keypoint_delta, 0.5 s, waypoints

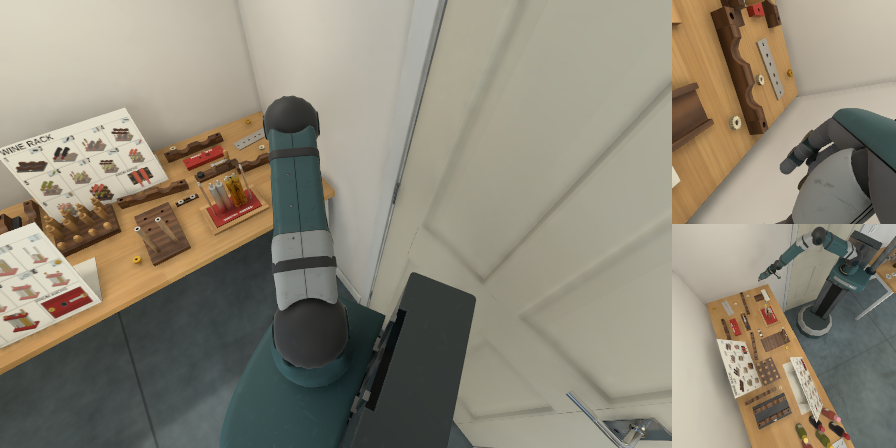R -118 763 856, 38 86 35, -66 -2 75, 36, tips 15 12 124, 15 82 125, 6 43 74. Base. Head -65 55. Camera 940, 0 82 58, 100 0 0

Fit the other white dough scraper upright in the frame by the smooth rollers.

R502614505504500497499500504t500500500i500500500m500500499 B500500500
